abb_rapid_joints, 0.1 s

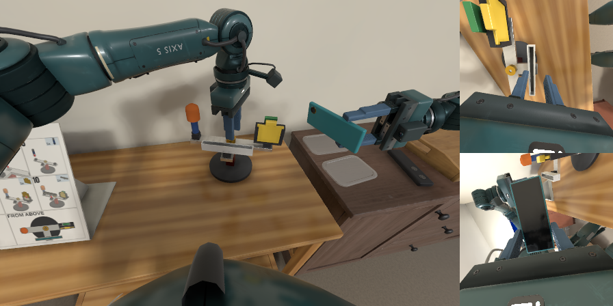R joints 75 87 -78 102 -11 73 0, 388 -277 270, 4 98 -18, -1 -18 -98, 58. L joints 103 4 -90 72 -78 93 -49, 479 -53 221, 1 -4 -100, -88 48 -3, 32. Torso joints 354. Base. Head -6 43. Camera 112 -8 487, 73 -7 -68, -10 -100 0
T_ROB_R: MoveAbsJ [74.6,87.0,-77.8,101.6,-11.4,73.1,0.3], vmax, fine, tool0;
T_ROB_R: g_MoveTo 57.5;
T_ROB_L: MoveAbsJ [102.9,3.5,-89.6,72.3,-78.0,92.6,-49.0], vmax, fine, tool0;
T_ROB_L: g_MoveTo 31.8;
Set_torso [354.3];
Set_base [0.0,0.0,0.0];
Set_head [-5.6,43.0];

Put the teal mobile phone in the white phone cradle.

T_ROB_R: MoveAbsJ [74.6,87.0,-77.8,101.7,-11.3,73.1,0.2], vmax, fine, tool0;
T_ROB_R: g_MoveTo 47.6;
T_ROB_L: MoveAbsJ [105.4,2.6,-84.9,74.4,-76.1,94.2,-62.0], vmax, fine, tool0;
Set_base [0.0,0.1,0.0];
Set_head [-5.5,43.0];
